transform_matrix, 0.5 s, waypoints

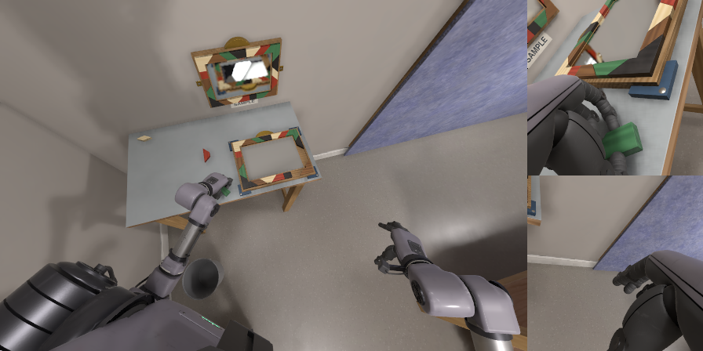R 396 -305 140, 0 0 -100, 100 0 0, 96, tips 15 -12 123, 26 105 124, 5 106 125, -16 106 122, -40 102 103. L 366 286 2, 0 0 -100, -100 5 0, 12, tips 15 -26 108, 22 -63 110, 5 -44 69, -11 -40 61, -27 -38 56. Base. Head 25 67. Camera 213 25 757, 35 17 -92, 42 -91 0
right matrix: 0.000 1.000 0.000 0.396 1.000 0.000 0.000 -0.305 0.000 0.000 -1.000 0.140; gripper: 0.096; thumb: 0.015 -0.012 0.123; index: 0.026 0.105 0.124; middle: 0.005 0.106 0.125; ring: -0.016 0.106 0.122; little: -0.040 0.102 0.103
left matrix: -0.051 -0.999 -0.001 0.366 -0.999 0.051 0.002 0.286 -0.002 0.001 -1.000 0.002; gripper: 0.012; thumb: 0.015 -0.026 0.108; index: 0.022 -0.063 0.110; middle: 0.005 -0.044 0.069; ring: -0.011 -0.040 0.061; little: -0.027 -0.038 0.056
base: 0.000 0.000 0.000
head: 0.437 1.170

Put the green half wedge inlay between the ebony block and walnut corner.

left matrix: -0.368 -0.930 0.000 0.398 -0.930 0.368 0.003 0.248 -0.002 0.001 -1.000 0.046; gripper: 0.000; thumb: 0.016 -0.037 0.105; index: 0.021 -0.050 0.104; middle: 0.005 -0.044 0.064; ring: -0.011 -0.041 0.057; little: -0.027 -0.039 0.053
head: 0.436 1.170
